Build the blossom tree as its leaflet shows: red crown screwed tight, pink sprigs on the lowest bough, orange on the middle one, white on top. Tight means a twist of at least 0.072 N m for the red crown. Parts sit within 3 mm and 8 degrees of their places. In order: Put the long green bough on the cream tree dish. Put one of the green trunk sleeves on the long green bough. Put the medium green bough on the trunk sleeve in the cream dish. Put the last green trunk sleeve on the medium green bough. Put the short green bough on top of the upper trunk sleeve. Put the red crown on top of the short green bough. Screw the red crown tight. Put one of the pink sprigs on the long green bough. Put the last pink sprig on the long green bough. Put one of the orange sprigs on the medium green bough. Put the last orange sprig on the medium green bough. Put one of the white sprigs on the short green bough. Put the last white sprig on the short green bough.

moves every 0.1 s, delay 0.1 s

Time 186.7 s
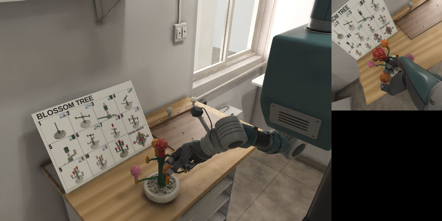C530 R505634393429557459488548587030t515524624i524569625m506569625r490541563l479540557e606631426

Rt500499500i500502500m500502500
Rt500498500i500503500m500503500
Rt500496500i500504500m500504500
Rt500494500i500504500m500505500r500500502l500500501
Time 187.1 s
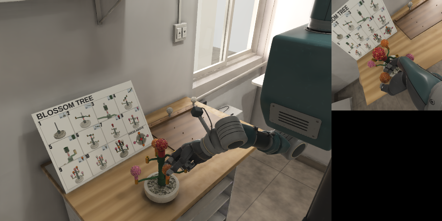C530 R505634393428557460489548587034t515522625i524572625m506572625r490541563l479540557e606631426

Ri500503500l500500502
Rr500500502
R501499500
R506496503r500499501
R512492507l501499501e507499509
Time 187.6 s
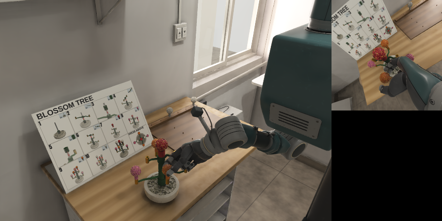C530 R505634393428557460489548587044t515517625i524576625m506576625r490541565l478540559e606631426

R522488515500501500500e515499514
R529488524499502499500e524498517
R537493536498505498500e536495521
R540497545498508498500e544491526
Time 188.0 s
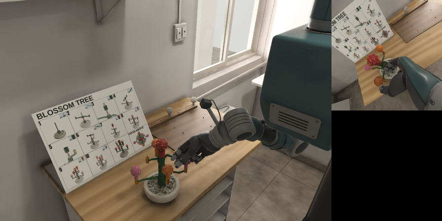C530 R513630399428557460490548587044t515517625i524576625m506576625r490540566l479539560e613631431

R536501553498510498500e544488530
R528503559498511498500e539485531
R518505563498510498500e532483533
R510506565498509498500e525481533
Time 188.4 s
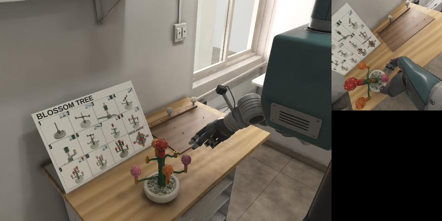C530 R528629421425558468503551586044t515517625i524576625m506576625r490540566l479539560e630626443

R503507566498508498500e518480533
R499508567498508498500e513480531
R496509567498508498500e508482528
R494510566498508498500e503485524
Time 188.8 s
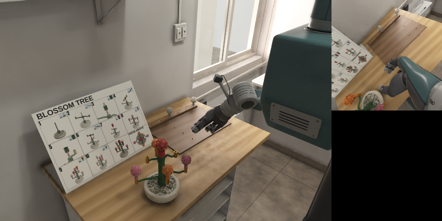C530 R530632448424559474514554583044t515517625i524576625m506576625r490540566l479539560e638618456

R492511565498508498500e497488520
R491512564498509498500e493491518
R490513563498509498500e488493516
R490515563499509498500e484495515
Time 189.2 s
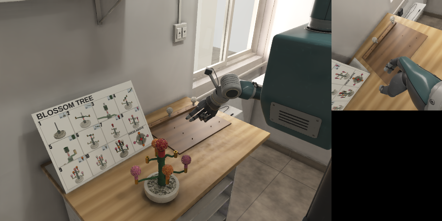C530 R526638476423561481525556579044t515517625i524576625m506576625r490540566l479539560e636613465

R488517562498508498500e480496513
R487518561498508498500e475497512
R486519559498508498500e471497512
R486520556499508498500e468497512
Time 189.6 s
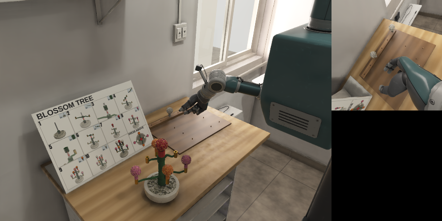C530 R521645502423562488535558574044t515517625i524576625m506576625r490540566l479539560e628612470

R486519549499507498500
R488516540499506498500
R491511527499504498500
R495507517500503499500
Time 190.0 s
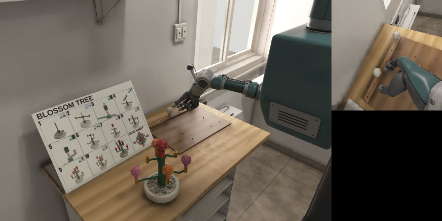C530 R515653524423564494543559568044t515517625i524576625m506576625r490540566l479539560e616610474

R498504507
R499501501
hold
hold
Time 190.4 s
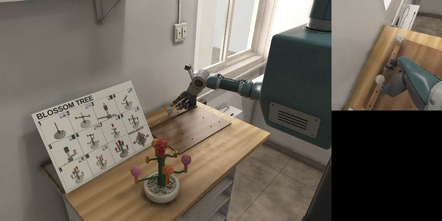C530 R514655529424564496545558567044t515517625i524576625m506576625r490540566l479539560e612610475

R500500499
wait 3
R500499498
hold
R500499498
R500498498
hold
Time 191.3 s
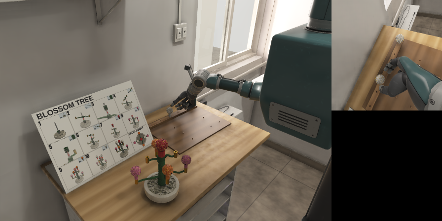C530 R514655529424565496546558567044t515517625i524576625m506576625r490540566l479539560e612610475

R501499498
hold
R500500499
R495503499
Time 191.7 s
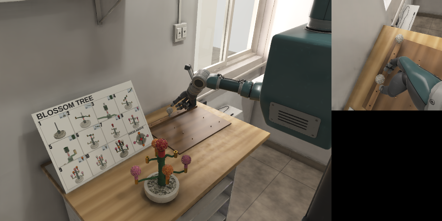C530 R514655529424565496546558567044t515517625i524576625m506576625r490540566l479539560e612610475

R491507498500500499500
R488511498
R487511499
R489509499
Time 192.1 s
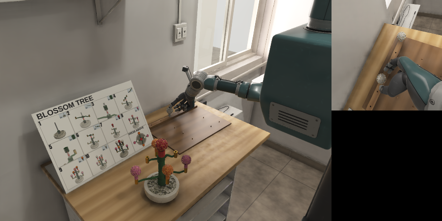C530 R511658529424565496546558567044t515517625i524576625m506576625r490540566l479539560e608610474

R491507498
R495504498
hold
hold
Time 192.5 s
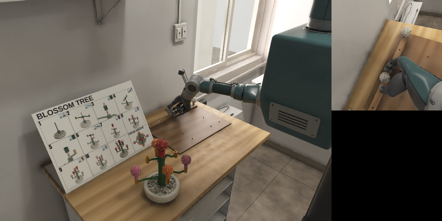C530 R507661529424565496546558567044t515517625i524576625m506576625r490540566l479539560e604611473

hold
R499500499t500506500i500495500m500495500
Rt500512500i500489500m500489500
R499500499t500512500i500488500m500488500
Rt500502500i500499500m500499500
Rt500502499m500501499r500501499l500500499
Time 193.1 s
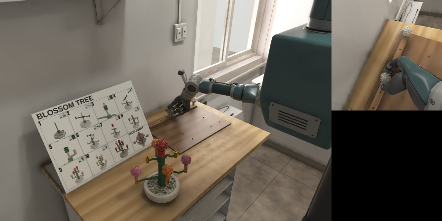C530 R507661529424565496546558567029t515524625i524568626m506568626r490540566l479539560e604611473

Rr500501498l500501498
Rt500506499i500497500m500497500
Rm500496500r500500498l500500498
Rt500504499
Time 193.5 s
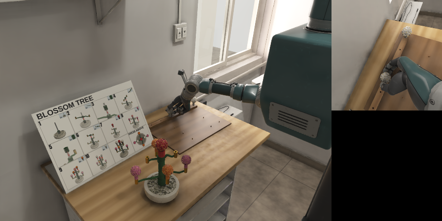C530 R507661529424565496546558567029t515525624i524569625m506569625r490541564l479540558e604611473

Ri499497499
R500498499
R500491499
R499484498500499500500
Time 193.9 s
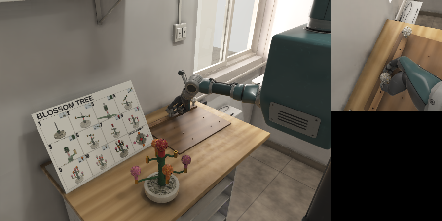C530 R507661529424565496546558567028t515524624i524568625m506568626r490540563l478539557e604611473

R497479494500497500500
R495479487500495500500e503495506
R489481474501491500500e504497504
R484484462501486500500
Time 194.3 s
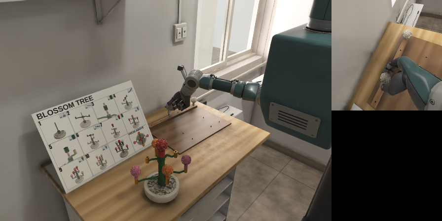C530 R506654527425565493544558569028t515524624i524568625m506568626r490540563l478539557e605609475

R480485454501482500500
R479485453501481501500
R480486453500480501500
R482486453500480501500
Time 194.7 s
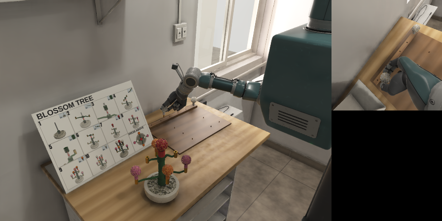C530 R499648510428565478527557578028t515524624i524568625m506568626r490540563l478539557e605610475

R483484452501480501500e495497502
R484483449501480500500
R484482447501480500500
R484481444500481501500
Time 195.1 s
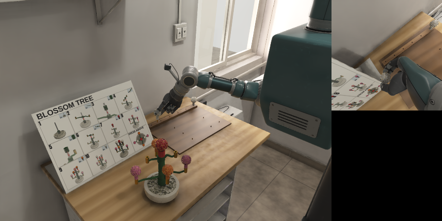C530 R492642489436565459504556583028t515524624i524568625m506568626r490540563l478539557e603609475

R486481443500481501500
R487481443501482500500e484498498
R488481443501483500500e481497498
R489481443500484500500
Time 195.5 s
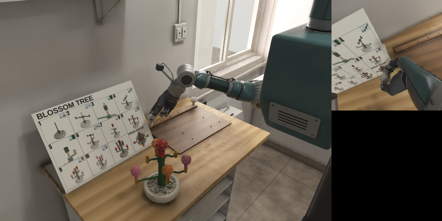C530 R487635466449565444482556581028t515524624i524568625m506568626r490540563l478539557e597610473

R491481442500484500500
R493480442501484501500
R496480444501482501500
R500480447500481500500
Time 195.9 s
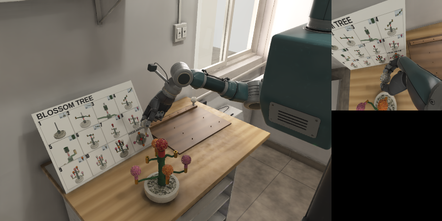C530 R484627443462565434464555575028t515524624i524568625m506568626r490540563l478539557e588609470

R504481453500480500500
R508484460501481500500e487493501
R510488472501484501500
R509492481500488501500
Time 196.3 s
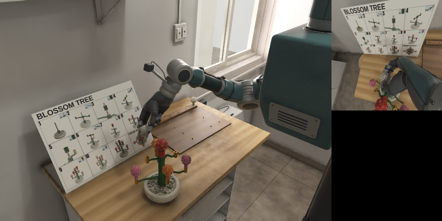C530 R486619423481566427445554563028t515524624i524568625m506568626r490540563l478539557e581607469

R506496490500493500500
hold
hold
hold
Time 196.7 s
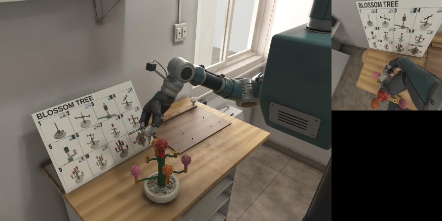C530 R489617419489566426437553557028t515524624i524568625m506568626r490540563l478539557e580606469

hold
hold
hold
R500501499
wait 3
R500500492
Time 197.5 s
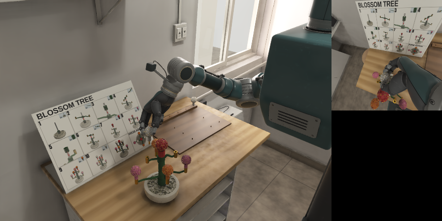C530 R489617419489566426437553557028t515524624i524568625m506568626r490540563l478539557e580606469

R499501484
R499502476
R498503473
R498502476
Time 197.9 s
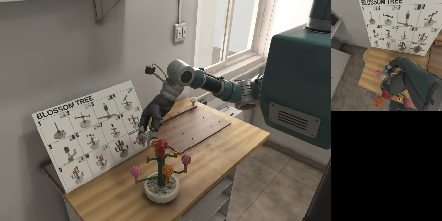C530 R489618413489566426437553557028t515524624i524568625m506568626r490540563l478539557e578607467

R499502482
R500503489
R500505494
R500505497
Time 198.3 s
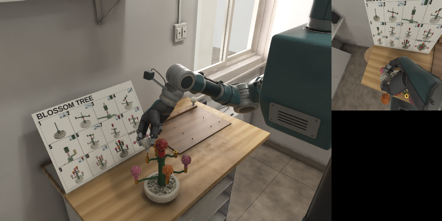C530 R488619406489566426438553557028t515524624i524568625m506568626r490540563l478539557e576609463

R500505498
R500506498
R500505499
R500503499
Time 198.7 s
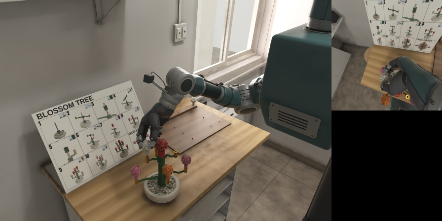C530 R488621406489566426438553557028t515524624i524568625m506568626r490540563l478539557e577610463

hold
hold
hold
R501503498
R501505498
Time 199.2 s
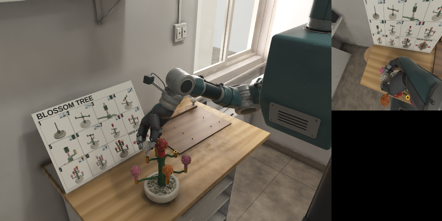C530 R488622406489566426438553557028t515524624i524568625m506568626r490540563l478539557e577610462

R500507498
R500505498
R500504498
hold
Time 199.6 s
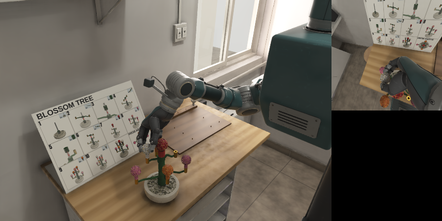C530 R488624406489566426437553557028t515524624i524568625m506568626r490540563l478539557e578611462

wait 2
Rt500502500i500499500m500499500
Rt499500500i500501500m500501500
Rt500499500
R501500499t500499500i500502500m500502500
Rt500498500i500502500m500503500
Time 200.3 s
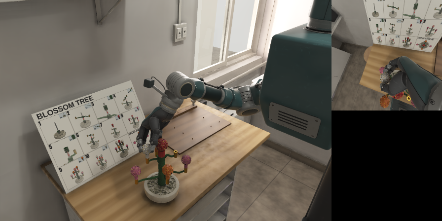C530 R488625406489566426437553557031t515523625i524569625m506568626r490540563l478539557e578611462

Rt500497500i500503500m500503500
Rt500495500i500506500m500507500r500500501l500500501
Rr500500502l500500502
hold
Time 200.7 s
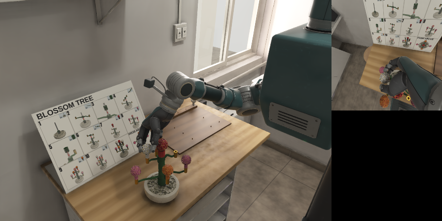C530 R488625406489566426438553557038t515520625i524573625m506573626r490540563l478539557e578611462

R500499500r500500502
R501494505l501500501
R503489512
R507487525500503500500
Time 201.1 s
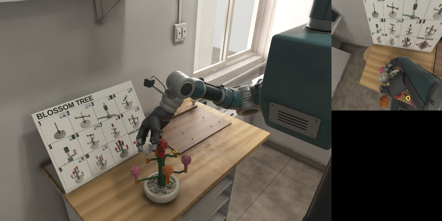C530 R488624406489566426438554557044t515517625i524576625m506577626r490540566l478539559e578611462

R513489536501506501500
R519495546501510501500e531496523
R524502550502514501500
R525506552502517501500
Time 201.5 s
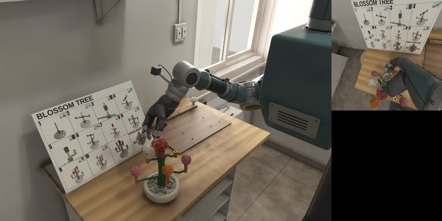C530 R493620421482566427442552562044t515517625i524576625m506577626r490540566l479539559e586609469

R524507552502518502500
R525509556502519502500
R526511560503519502500
R527512563503518502500e548491510
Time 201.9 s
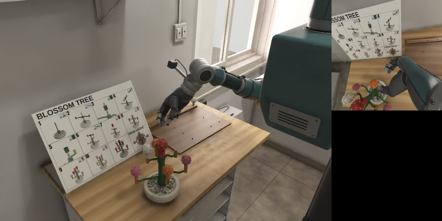C530 R502623443463568436458549576044t515517625i524576625m506577626r490540566l479539559e604609475

R527513564502516501500
R527514565502515501500
R526514564502515501500
R526515564503516502500
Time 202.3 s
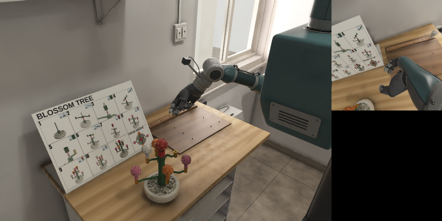C530 R512628471449569449476546585044t515517625i524576625m506577626r490540566l479539559e623605479

R526515563503517502500e529489502
R526516563503518502500
R526516563502518501500
R527518562502518501500
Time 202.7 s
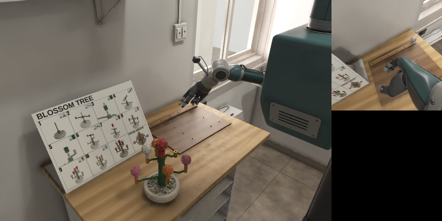C530 R522634498437569464496543590044t515517625i524576625m506577626r490540566l479539559e635601479

R528519561503518502500
R528521560503518502500e506499497
R528521559503518501500e501501499
R527522558503518501500e495503499
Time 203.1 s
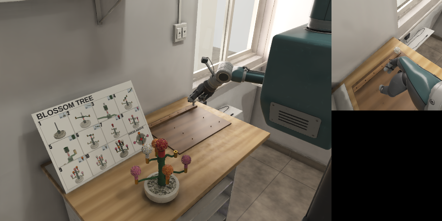C530 R533642525428568483517541590044t515517625i524576625m506577626r490540566l479539559e639600478

R526522555503518502500e491506499
R523520547502516502500
R519517538502513501500
R513512527502510500500
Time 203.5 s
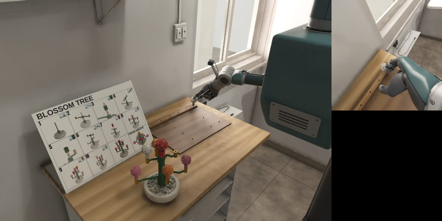C530 R543652549425566503537539584044t515517625i524576625m506577626r490540566l479539559e637602478

R508508517501507500500
R503504507
R501501502
R500499499
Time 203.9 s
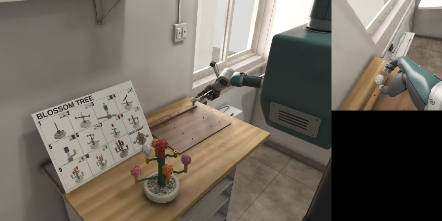C530 R547656558426566511545538581044t515517625i524576625m506577626r490540566l479539559e633604478

hold
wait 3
R499498498
hold
hold
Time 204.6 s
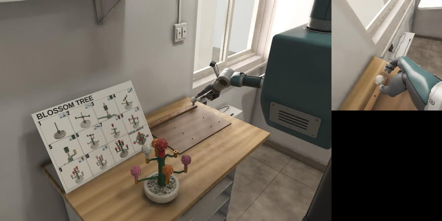C530 R547655558426566511546538581044t515517625i524576625m506577626r490540566l479539559e633604478

hold
R496502499
R490506499500500499500
R486509499
R486509500501500499500
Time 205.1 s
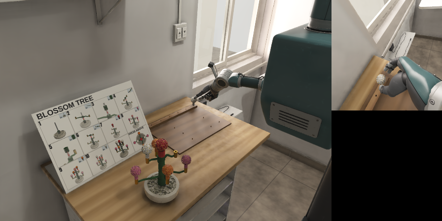C530 R544657558426567511546537581044t515517625i524576625m506577626r490540566l479539559e631604478

R489508500
R491507500
R495504499
hold
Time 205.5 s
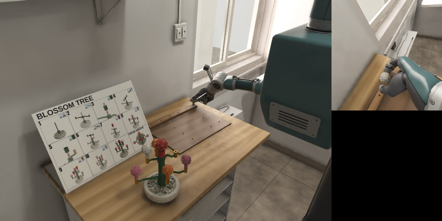C530 R540661559426567511546537581044t515517625i524576625m506577626r490540566l479539559e625606477

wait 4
R501499499
hold
hold
hold
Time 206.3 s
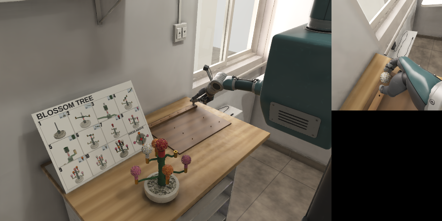C530 R540661559426567512546537581044t515517625i524576625m506577626r490540566l479539559e624606477

R500500499t500506500i500494500m500493500
R501500499t500512500i500489500m500488500
R500499499500499500500t500512500i500488500m500487500
R500499499t500503499i500499500m500498499
R500499499r500500498l500500499
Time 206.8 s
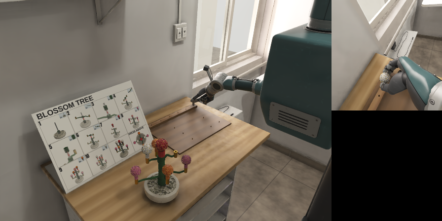C530 R540661559426567511545537581028t515524625i524567626m506567627r490540566l479539559e624606477

Rl500500498
Rt500504499i499498499m500498499r500500498
Rt500503500r500500498
hold
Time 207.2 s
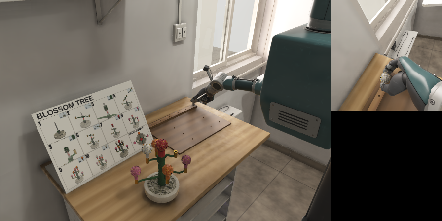C530 R540661559426567511545537581029t515524624i524569625m506569625r490540564l479539557e624606478

hold
R500491499
R500483498
R499478495500499500500
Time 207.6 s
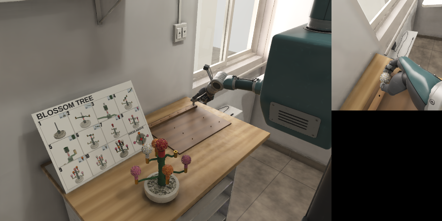C530 R540659559426567511545537581029t515524624i523568625m506568625r490540563l479539557e625606478

R498478487500497500500e512492504
R494479474500493500500
R491480461501489500500
R488479450501485501500
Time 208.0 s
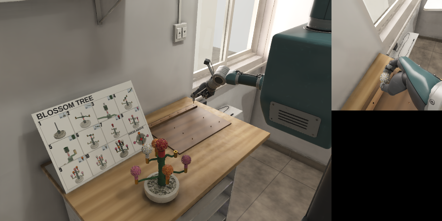C530 R539651552426567506540537584029t515524625i523568625m506568625r490540563l479539557e630603479

R487476443501483501500
R486475440501481501500e524489500
R485476438501480501500
R484477436500480501500
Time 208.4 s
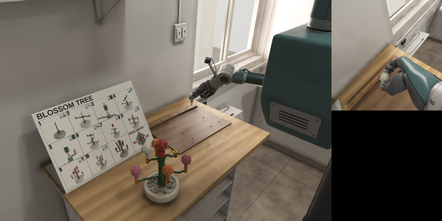C530 R534641528426566490519535592029t515524625i523568625m506568625r490540563l479539557e639601477

R484478434500480500500
R484478433501481500500
R484479433501482501500t500504499i501499500l500501499e502497502
R484479432500483501500e498499502
